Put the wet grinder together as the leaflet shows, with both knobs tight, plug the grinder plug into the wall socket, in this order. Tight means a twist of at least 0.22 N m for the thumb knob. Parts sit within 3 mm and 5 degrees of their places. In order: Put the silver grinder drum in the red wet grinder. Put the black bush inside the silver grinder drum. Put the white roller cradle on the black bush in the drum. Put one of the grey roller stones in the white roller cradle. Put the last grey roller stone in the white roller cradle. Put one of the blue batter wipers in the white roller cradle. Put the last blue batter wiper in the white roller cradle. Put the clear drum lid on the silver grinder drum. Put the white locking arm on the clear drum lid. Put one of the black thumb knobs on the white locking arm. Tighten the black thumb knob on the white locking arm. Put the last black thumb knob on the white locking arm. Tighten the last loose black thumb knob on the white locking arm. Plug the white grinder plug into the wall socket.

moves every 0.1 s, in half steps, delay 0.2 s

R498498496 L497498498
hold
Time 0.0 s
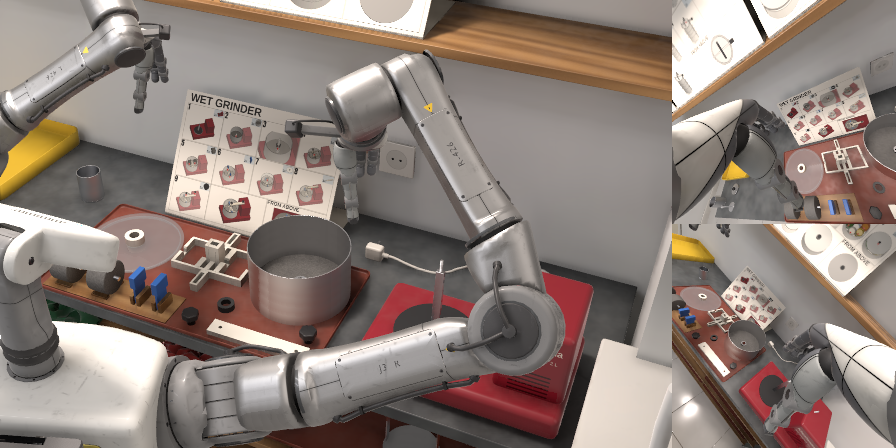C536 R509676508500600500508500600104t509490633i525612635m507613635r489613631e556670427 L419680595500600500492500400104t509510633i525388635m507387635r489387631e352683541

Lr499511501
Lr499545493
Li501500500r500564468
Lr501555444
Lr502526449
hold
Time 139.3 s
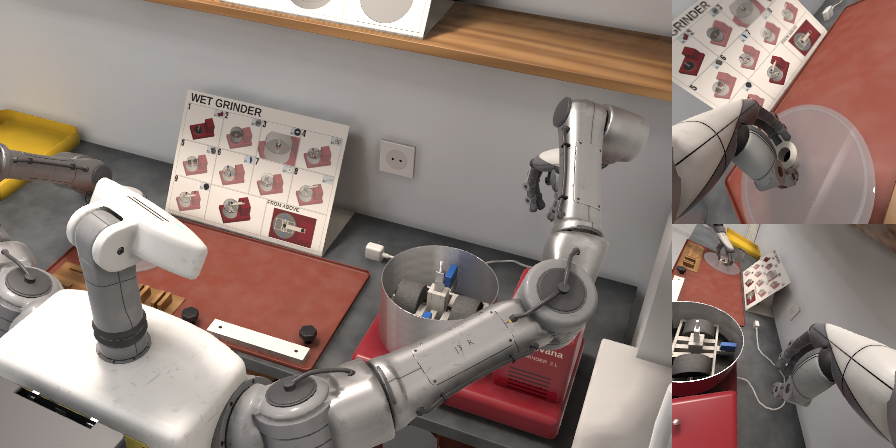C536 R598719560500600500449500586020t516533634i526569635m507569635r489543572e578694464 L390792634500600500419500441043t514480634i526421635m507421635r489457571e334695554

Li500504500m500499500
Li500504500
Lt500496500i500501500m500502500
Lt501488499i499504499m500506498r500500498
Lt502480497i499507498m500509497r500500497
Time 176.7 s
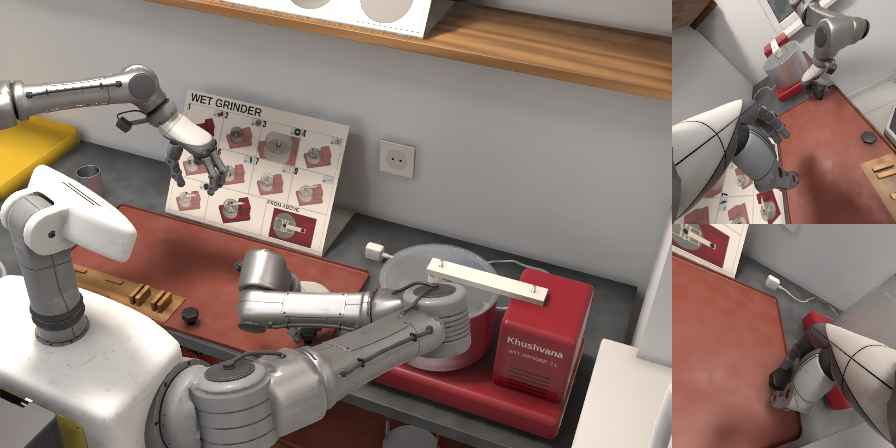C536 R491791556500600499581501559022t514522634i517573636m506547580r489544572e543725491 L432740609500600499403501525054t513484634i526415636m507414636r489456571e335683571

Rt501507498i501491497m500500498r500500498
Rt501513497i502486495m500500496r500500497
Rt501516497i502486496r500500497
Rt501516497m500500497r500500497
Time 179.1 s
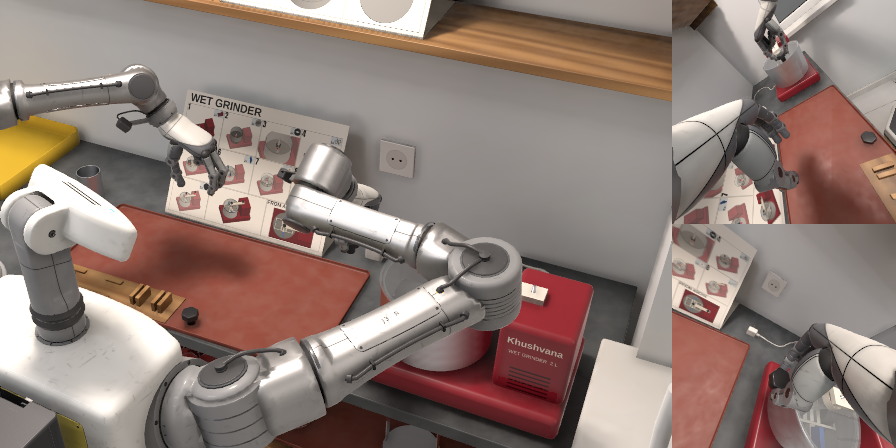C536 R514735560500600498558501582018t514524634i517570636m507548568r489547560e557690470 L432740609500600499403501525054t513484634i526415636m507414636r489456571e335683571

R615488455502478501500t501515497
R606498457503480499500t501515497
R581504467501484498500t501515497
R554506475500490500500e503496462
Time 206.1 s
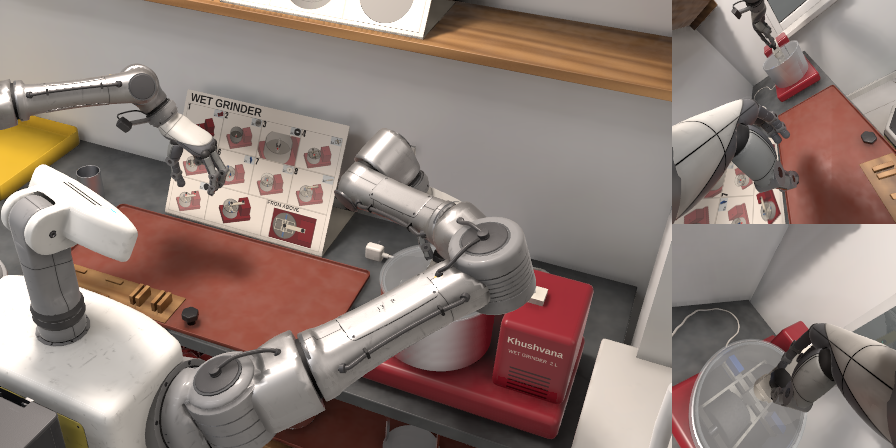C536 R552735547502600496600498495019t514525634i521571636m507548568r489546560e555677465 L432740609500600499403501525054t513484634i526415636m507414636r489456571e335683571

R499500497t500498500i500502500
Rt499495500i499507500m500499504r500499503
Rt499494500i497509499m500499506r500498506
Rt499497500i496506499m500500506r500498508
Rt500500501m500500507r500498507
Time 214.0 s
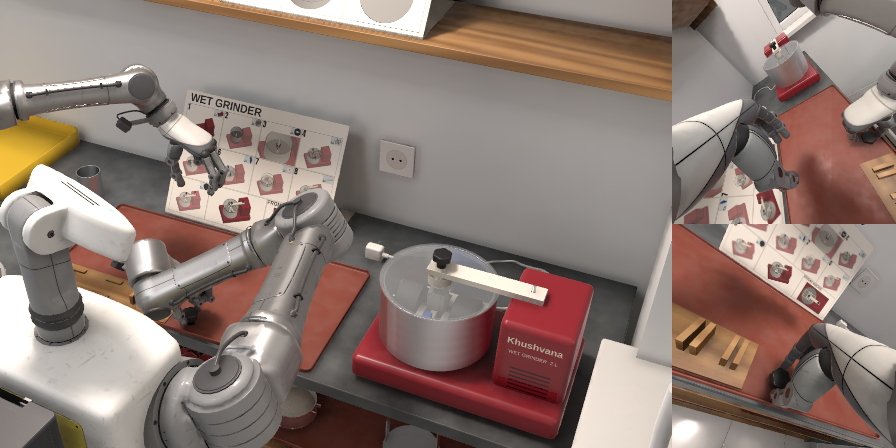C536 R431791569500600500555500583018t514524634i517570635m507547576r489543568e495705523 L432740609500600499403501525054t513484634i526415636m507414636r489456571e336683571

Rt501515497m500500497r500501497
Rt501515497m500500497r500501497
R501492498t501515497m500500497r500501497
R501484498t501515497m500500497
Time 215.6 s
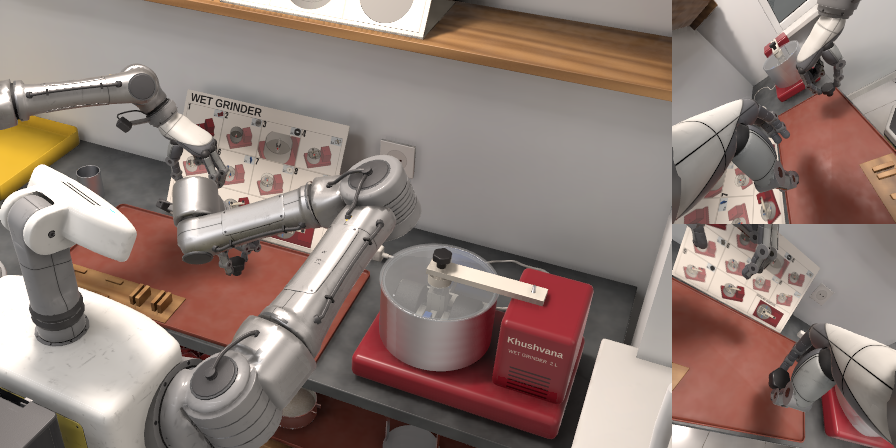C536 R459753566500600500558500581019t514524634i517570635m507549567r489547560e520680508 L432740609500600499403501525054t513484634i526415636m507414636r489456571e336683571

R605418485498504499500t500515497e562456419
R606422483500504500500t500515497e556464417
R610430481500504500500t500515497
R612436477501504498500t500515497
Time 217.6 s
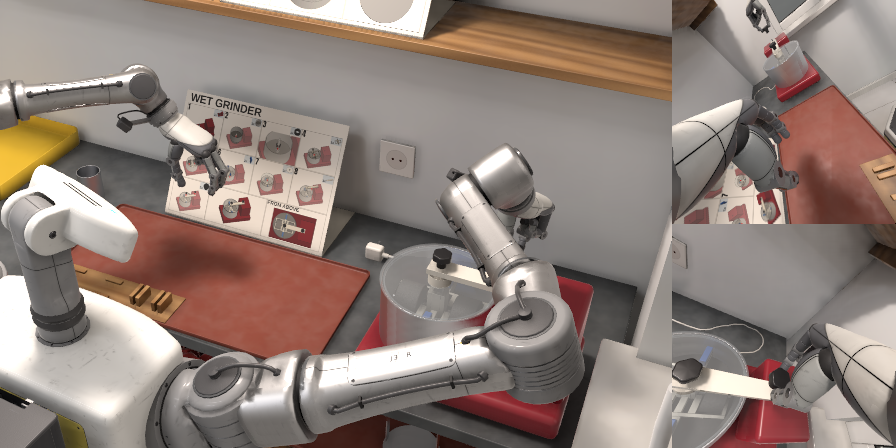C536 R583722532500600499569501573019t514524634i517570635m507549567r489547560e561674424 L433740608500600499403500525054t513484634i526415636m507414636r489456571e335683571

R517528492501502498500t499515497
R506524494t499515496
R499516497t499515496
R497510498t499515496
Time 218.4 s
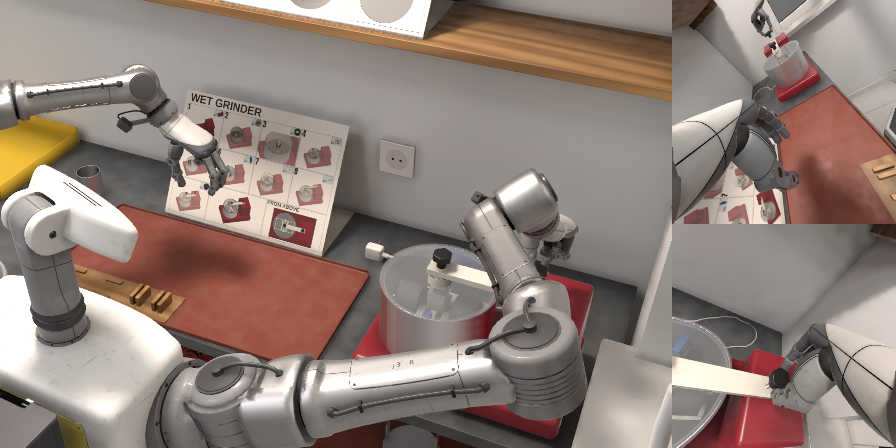C536 R591730530501600500570500572019t514524634i517570635m507549567r489547560e562678421 L433740608500600499403500525054t513484634i526415636m507414636r489456571e336683571

Rt499515497
Rt499515497
Rt499515497
Rt499515497
Rt499515497
Rt499515497
R496498500t498515497
R493498500t498515497
Rt498515497
Rt498515496
Rt498515496
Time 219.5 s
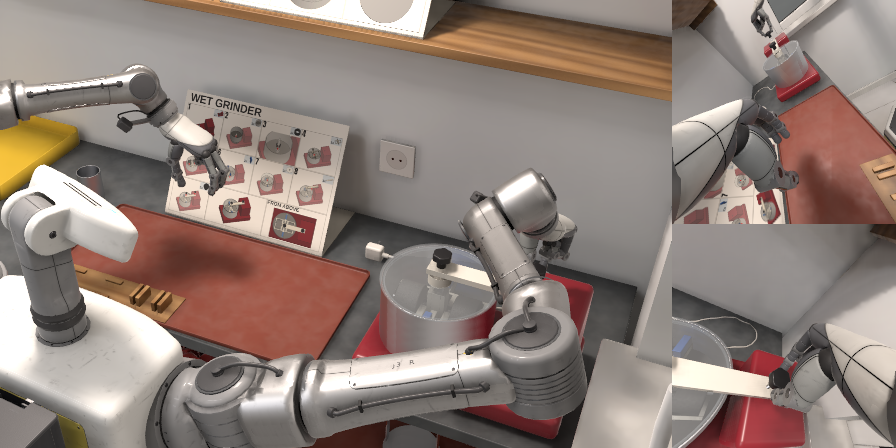C536 R591730530501600500570500572019t514524634i517570635m507549567r489547560e562678421 L433740608500600499403500525054t513484634i526415636m507414636r489456571e336683571

Rt498515496
R499498497t498515497
R501502498497500501500t498515497
R504506498t498515497
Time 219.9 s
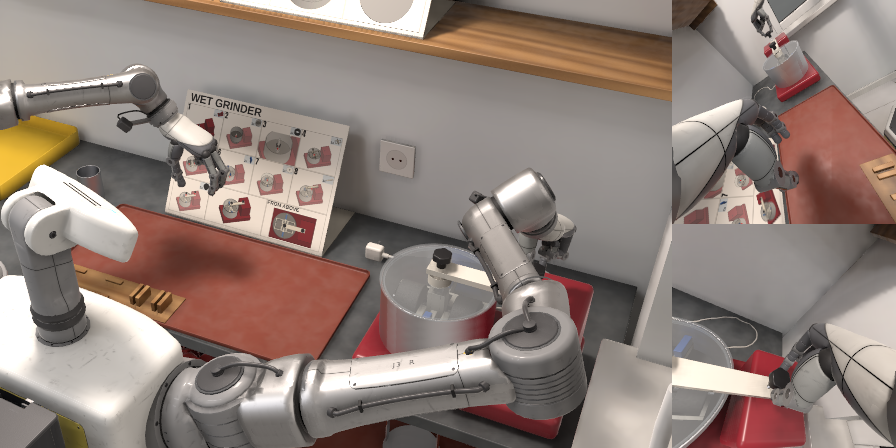C536 R591730530501600500570500572019t514524634i517570635m507549567r489547560e562678421 L433740608500600499403500525054t513484634i526415636m507414636r489456571e336683571

R503508499t498515497
R501508498t498515497
R499510497t498515497
R498510496t498515497
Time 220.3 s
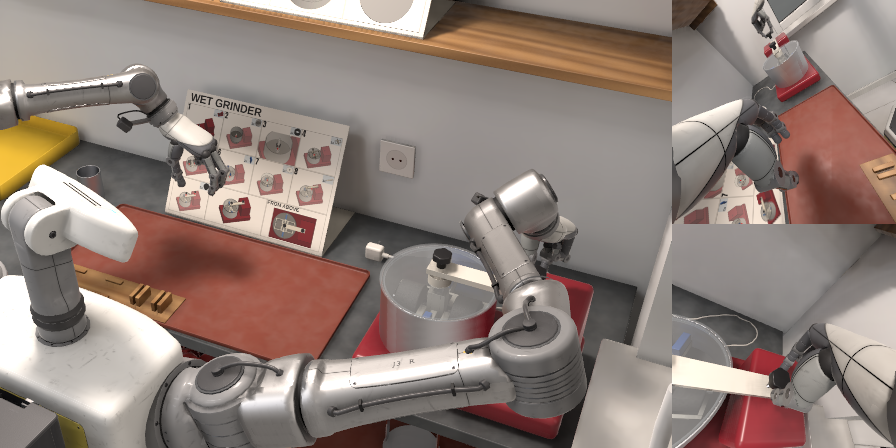C536 R592731530500600498570501572019t514524634i517570635m507549567r489547560e562678422 L433740608500600499403500525054t513484634i526415636m507414636r489456571e336683571

R497510498t498515496
R498510499500506500500t498515496
R498506499500520500500t498515496
R498500499500534500500t498515497
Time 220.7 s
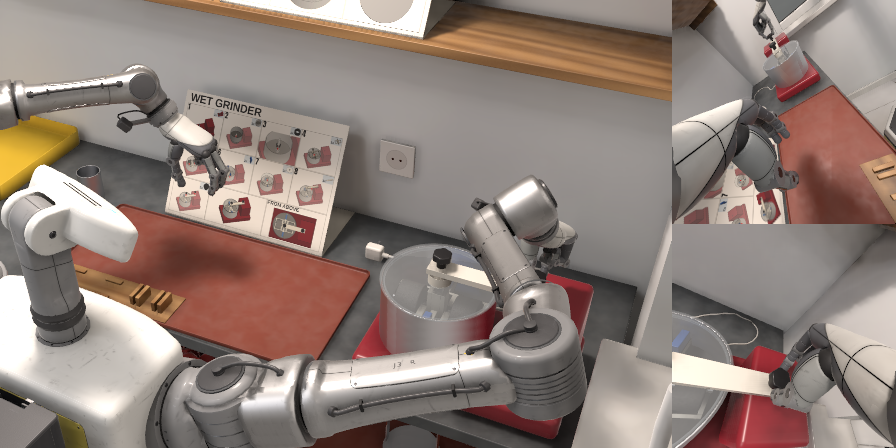C536 R592734530500600499570501572019t514524634i517570635m507549567r489547560e562679422 L433740608500600499403500525054t513484634i526415636m507414636r489456571e335683571

R499498497498544499500t498514497i502488497e500494536
R499498497498546499500t498516497i502486496
R499500497500540500500t498516496
R497498498500528500500t498516496
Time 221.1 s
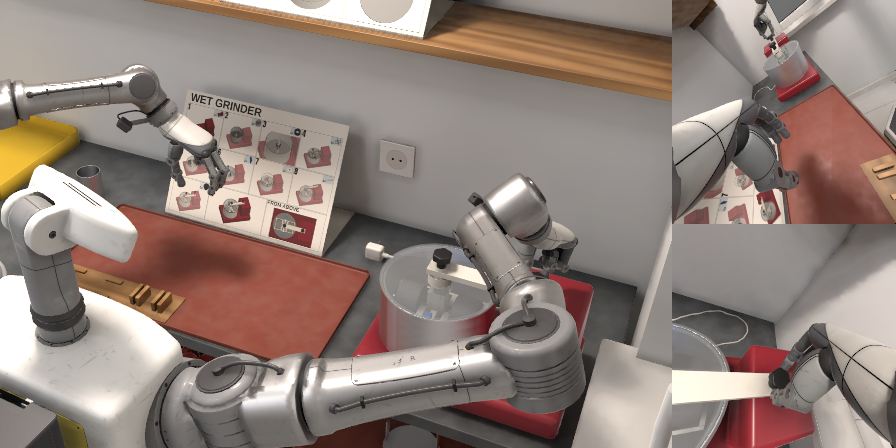C536 R592735530500600498584501555019t514524634i517570635m507549567r489547560e563679426 L433740608500600499403500525054t513484634i526415636m507414636r489456571e336683571

Rt498516496
Rt498513497i502488497
R498498499t497509498i501493498
Rt498508499i501494499m500500501
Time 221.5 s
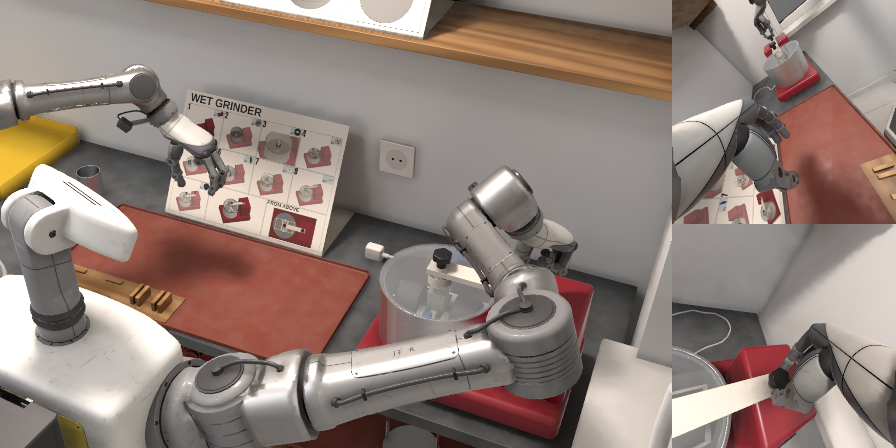C536 R592735529499600499593501536019t514524634i517570635m507549567r489547560e563678430 L433740609500600499403500525054t513484634i526415636m507414636r489456571e336683571

Rt499504499i500497499
Rt500501500i500499500m500500499
Rt500500499i500500499m500500499
Rt500500499i500501500
Rt500499500
Ri500501500
Rt499497500i500503500
Rt500498500
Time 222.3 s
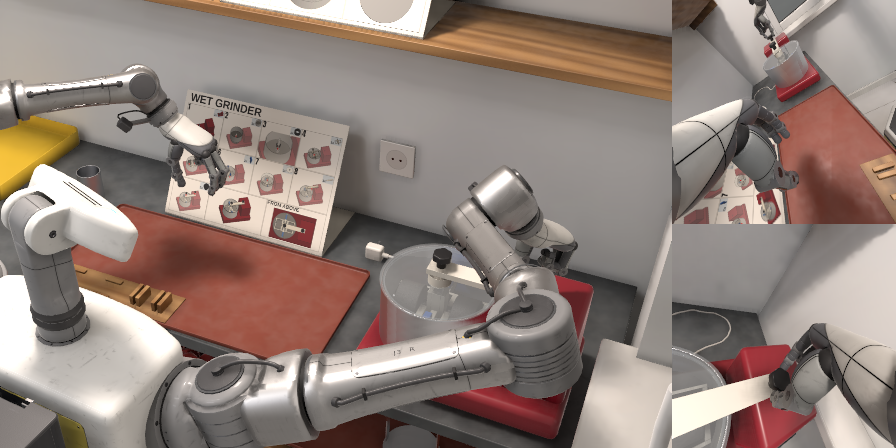C536 R592735530499600498593501536023t514521634i517572635m507549567r489547560e563678430 L433740608500600499403500525054t513484634i526415636m507414636r489456571e335683571

R497498493t500499500i500504500m500499503r500499503
R498498482t500501500i500504500m500499506r500498506
R510498480t500503500m500500508r500497507
R532498495500502500500m500500507r500498507
R533498505t500503500i499501500m500500506r500499505
R506498509m500499505
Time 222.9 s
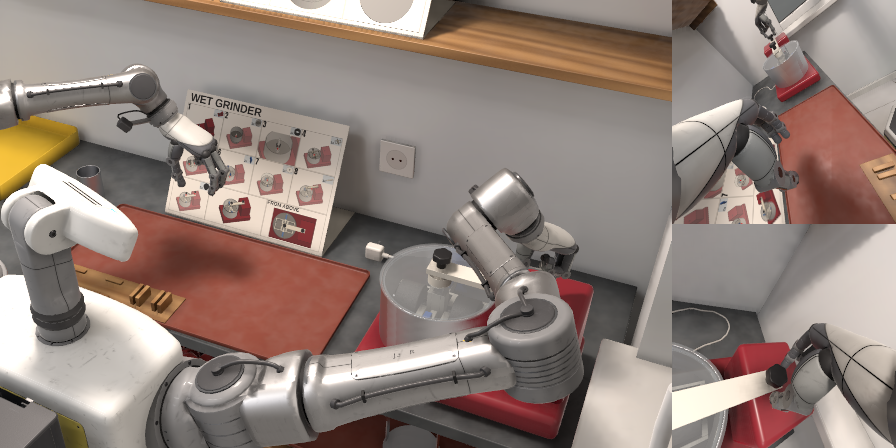C536 R593735527500600498593501536026t514520634i517577635m507548573r489544566e563678428 L433740608500600499403500525054t513484634i526415636m507414636r489456571e335683571

R485498509t501508500m500500502
R476500515t502510500m500500501
R480500523t502510500
R489500528t502511499m500500501
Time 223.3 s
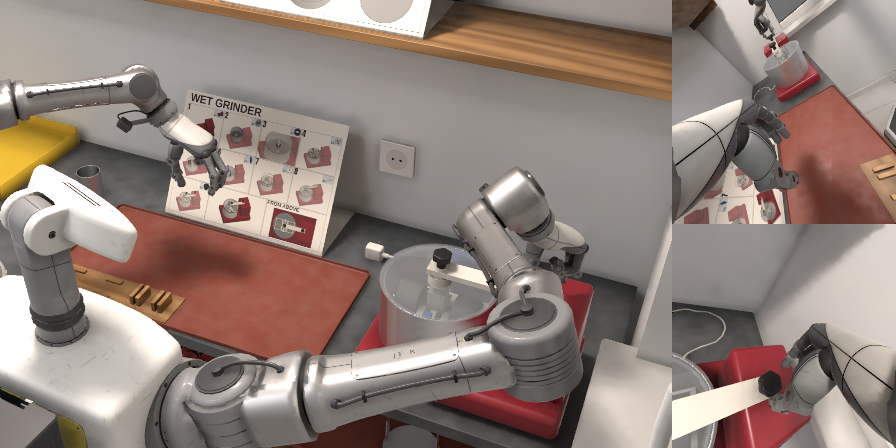C536 R596735528499600498593501536029t513517634i516578635m507547579r489543571e563679429 L433740608500600499403500525054t513484634i526415636m507414636r489456571e336683571

R498500529t502512499e497496534
R510502525t502514499
R495500508t503515498
R452500478t503516498
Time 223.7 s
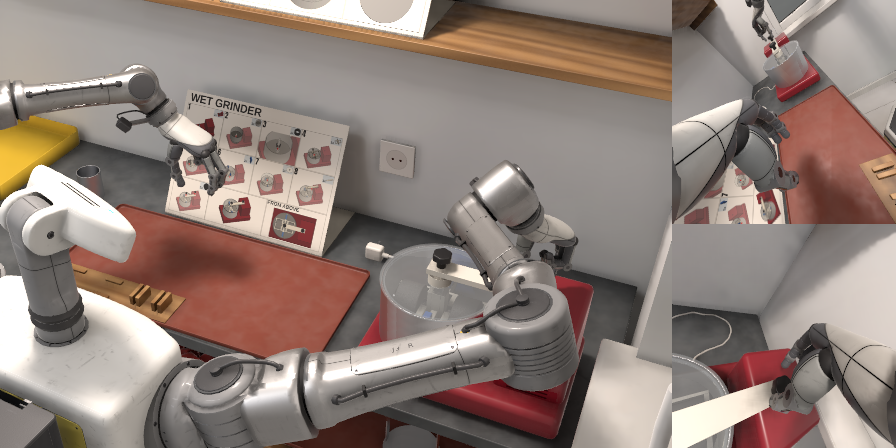C536 R593735533499600498593501536030t513517635i516579635m507547579r489543571e563678434 L432740608500600499403500525054t513484634i526415636m507414636r489456571e336683571

R437498464t502513498
R471496472t500501500
R505498484t499493501
R517498480t498491501i499493499
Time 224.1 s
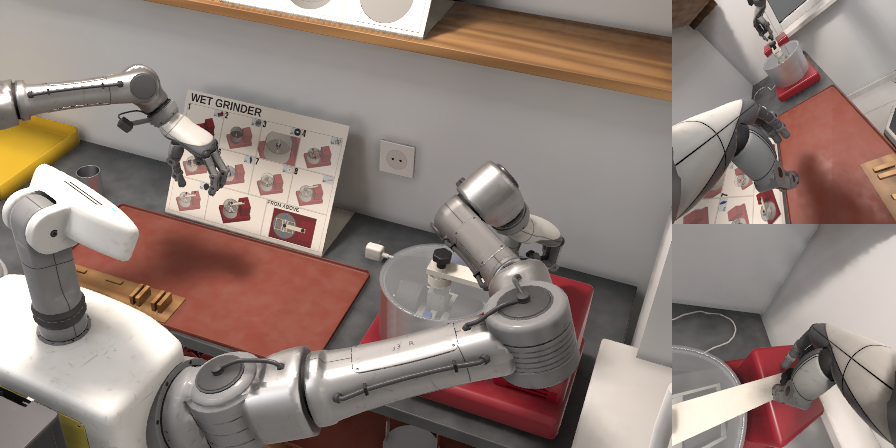C536 R586735532500600499594501535016t516532633i516581636m507547580r489543571e562678432 L433740609500600499403500525054t513484634i526415636m507414636r489456571e335683571

R515498474i499493499
R507498467i499492499
R497498467i500491499
R485498471i501489499
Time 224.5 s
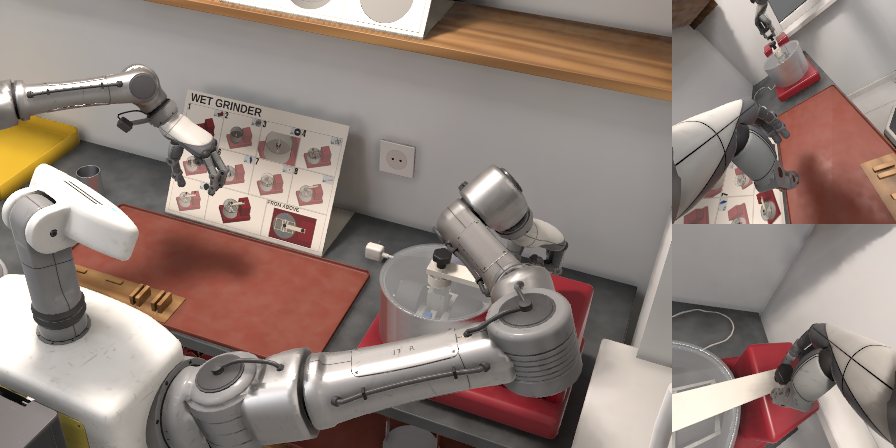C536 R588735529500600498593501536024t514525634i516583636m507547580r489543571e562678429 L433740609500600499403500525054t513484634i526415636m507414636r489456571e335683571

R502498489i501489499
R546498518i501488498
R560498532i501491498e502502544
R526500522i501500500
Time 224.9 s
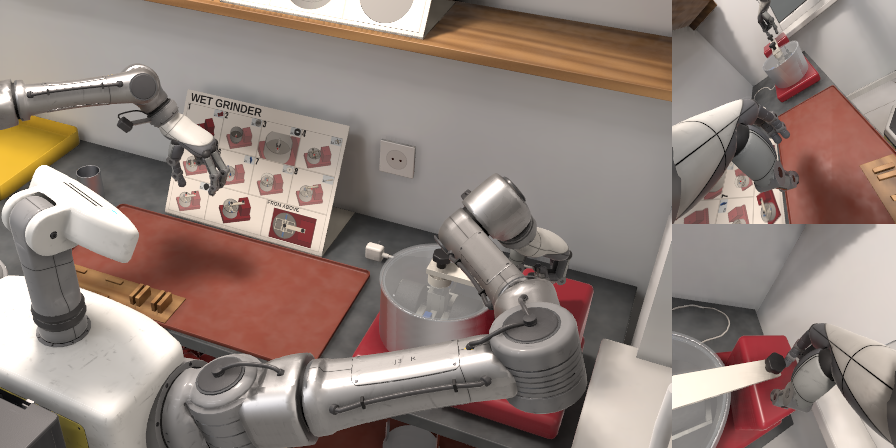C536 R589735524500600499594501535023t514524634i516579636m507547580r489543571e562678424 L433740608500600500403500525054t513484634i526415636m507414636r489456571e336683571

R490498512i500505501
R477500514t501509499i499506501
R480500523t501509500i499504501
R488500530t502510499
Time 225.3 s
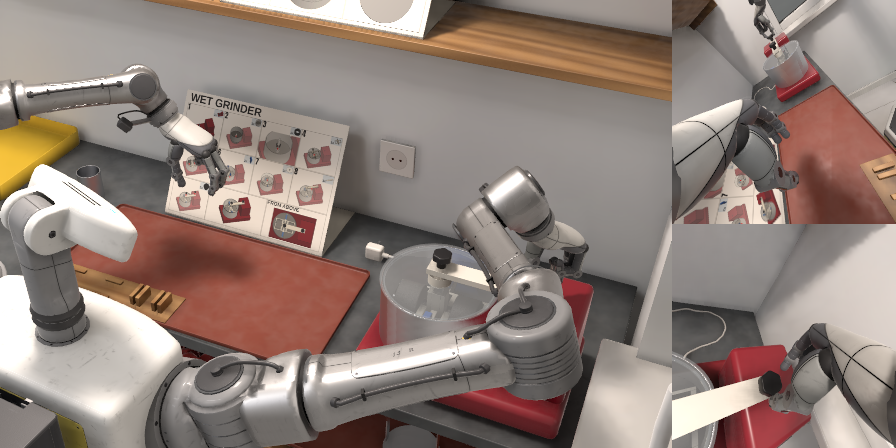C536 R595735528499600498593502536027t513517634i517574635m507547580r489543571e562678429 L433740608500600499403500525054t513484634i526415636m507414636r489456571e336683571

R498500529t502511499
R510500525t502513499
R496500507t502514499
R452500478t503515498
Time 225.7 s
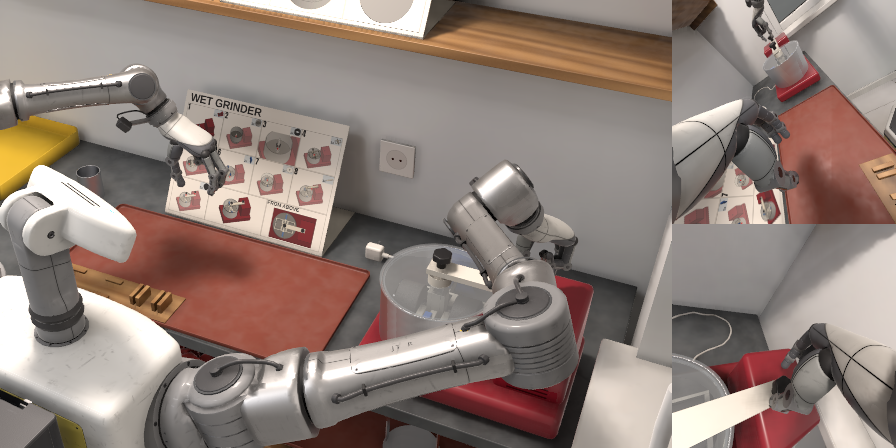C536 R593735534499600498593501536030t513517635i516578636m507547580r489543571e562678435 L432740609500600499403500525054t513484634i526415636m507414636r489456571e336683571

R437498464t502512498
R470496473t500501500
R504498483t499494501
R517498480t498492501i499494499
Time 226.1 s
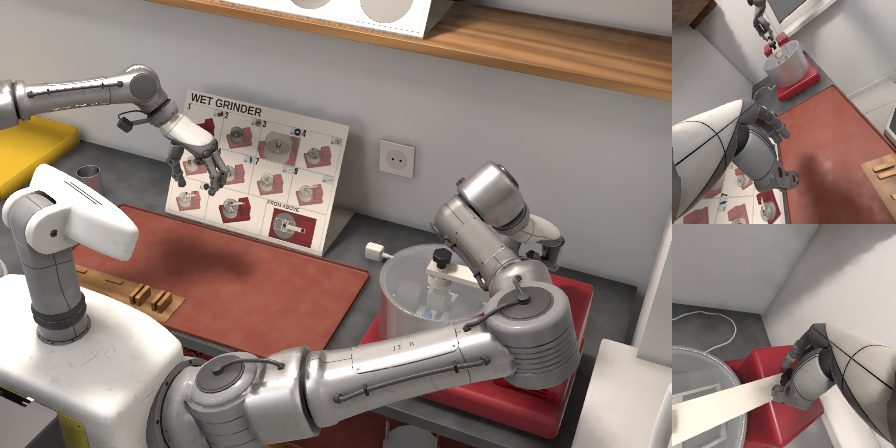C536 R586735532500600499594501535016t515531633i516580636m507547580r489543571e562678432 L433740609500600499403500525054t513484634i526415636m507414636r489456571e335683571

R516498472i499493499
R507498467
R497498467i500491498
R486498470i500490498e496494483
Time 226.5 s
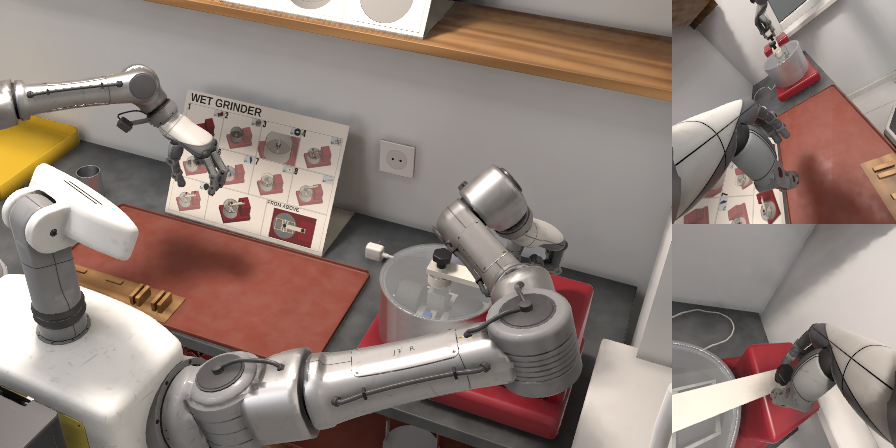C536 R588735529499600498593501536025t514524634i516583636m507547580r489543571e563678429 L433740609500600499403500525054t513484634i526415636m507414636r489456571e335683571

R501498487i501489498
R546496518i501489498
R560498532i501492499
R526500522i500500501
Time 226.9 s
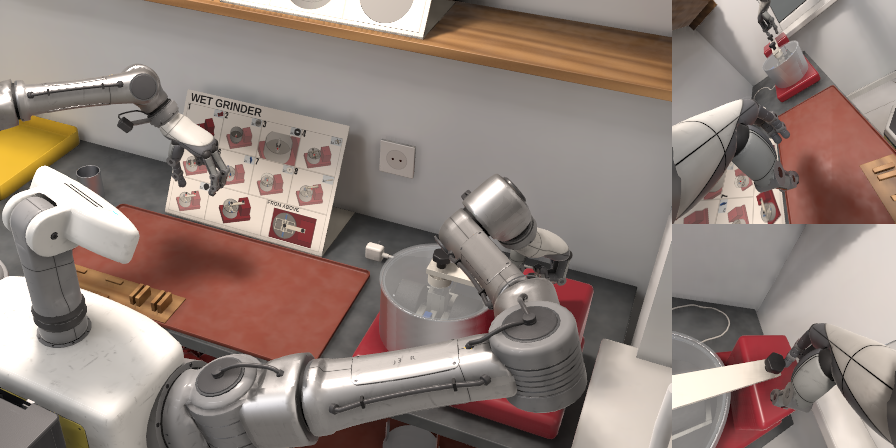C536 R589735523500600499594501535023t514523634i515579635m507547580r489543571e562678424 L433740608500600500403500525054t513484634i526415636m507414636r489456571e336683571

R491500511i500504502
R479500515t502508499i500505501
R480502523t502509499
R486502529t502510499i500502500
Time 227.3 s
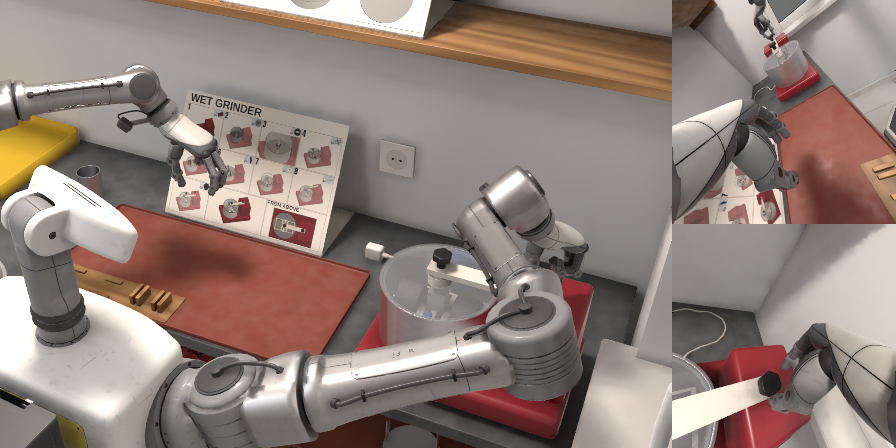C536 R595734528499600498593502536027t513517634i516574635m507547580r489543571e562678429 L433740608500600499403500525054t513484634i526415636m507414636r489456571e336683571

R498500529t502511499
R510500525t502512499
R496500507t502514499
R452500478t503515499e498490484
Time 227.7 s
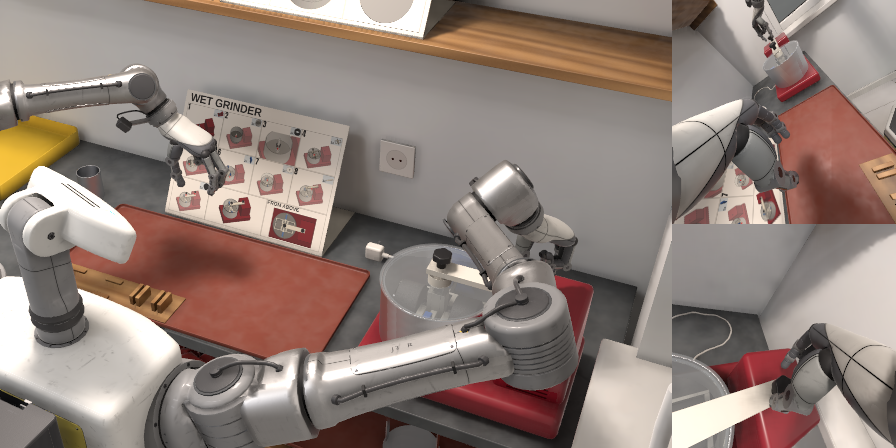C536 R593735534499600498593502536029t513517634i517578635m507547580r489543571e562679435 L432740609500600499403500525054t513484634i526415636m507414636r489456571e336683571

R437498464
R469496470t500501500
R504496483t499494501r500500501
R519498481t499492501i499494499
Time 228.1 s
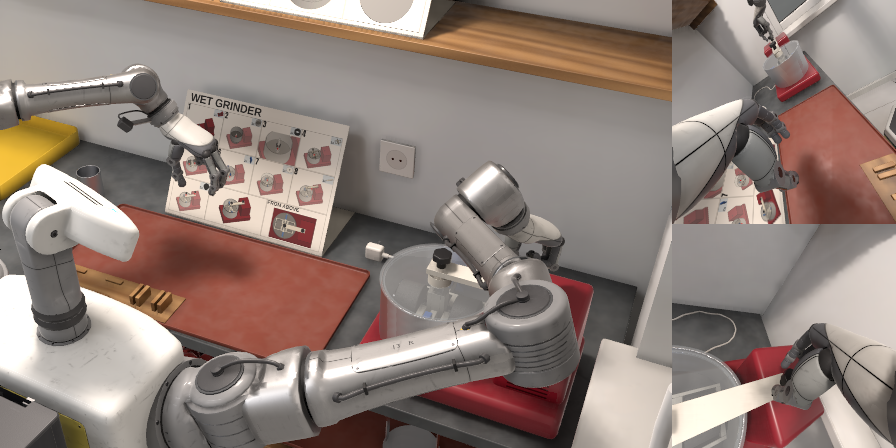C536 R586735532500600499594501535016t515531633i517579636m507547580r489543571e562677432 L433740609500600499403500525054t513484634i526415636m507414636r489456571e335683571

R517498473i498493499
R507498467i498493499
R496498466i499492499
R486498470i500490499
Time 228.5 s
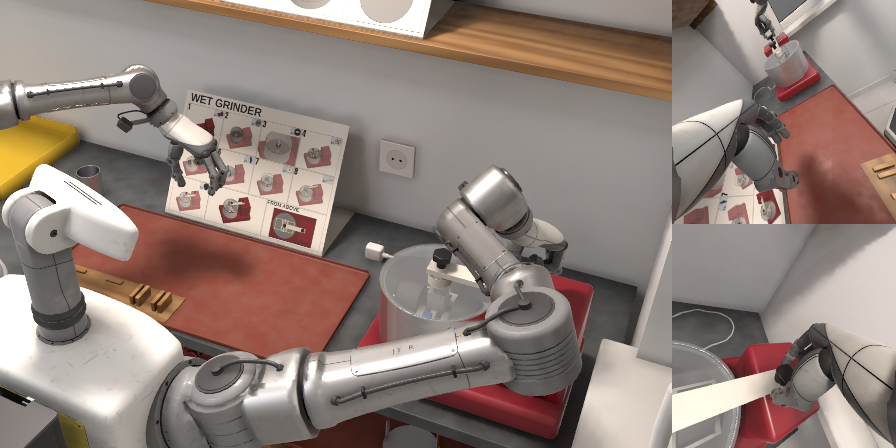C536 R588735529500600498593501536024t514524634i517583636m507547580r489543572e562677429 L433740609500600499403500525054t513484634i526415636m507414636r489456571e335683571

R493498486i501489499
R516498508i501488499
R525498524
R511498531i501494499
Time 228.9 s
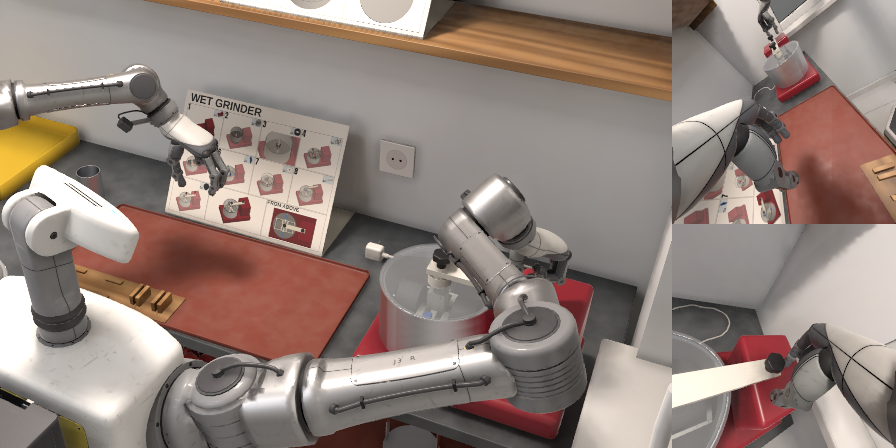C536 R588735523500600499594501535024t514524634i515581636m507547580r489543572e562678424 L433740608500600500403500525054t513484634i526415636m507414636r489456571e336683571

R497500527i501498499
R494498513i501500499
R494496501i500501500
Ri500502500
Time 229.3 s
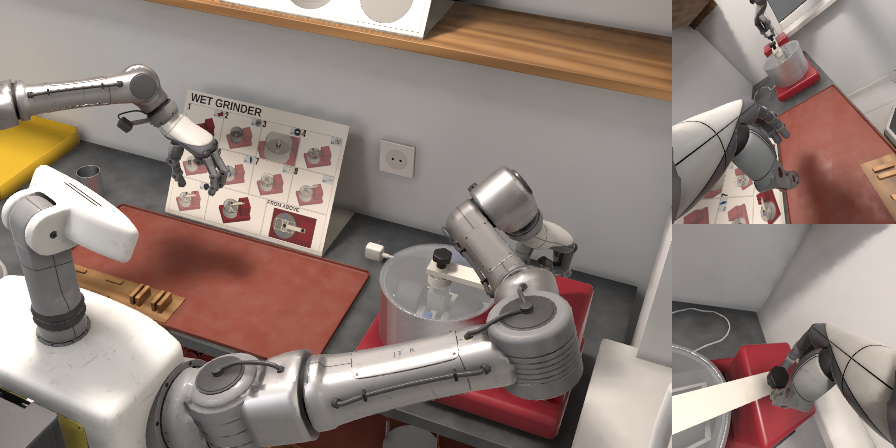C536 R592735529499600498594502535020t514523634i516573635m507547580r489543572e562678430 L433740609500600499403500525054t513484634i526415636m507414636r489456571e336683571

Ri500502501
R500498493i500502501
R502498482i500503501
R515498481
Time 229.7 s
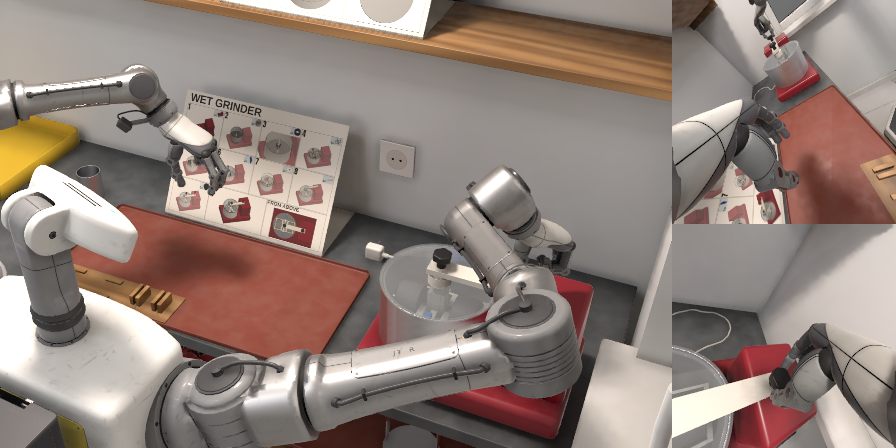C536 R591735529499600498594501535021t514523634i517575635m507547580r489543572e562678430 L433740608500600500403500525054t513484634i526415636m507414636r489456571e335683571

R533498493
R533498505
R507498507
R485498509t501506499e499496516
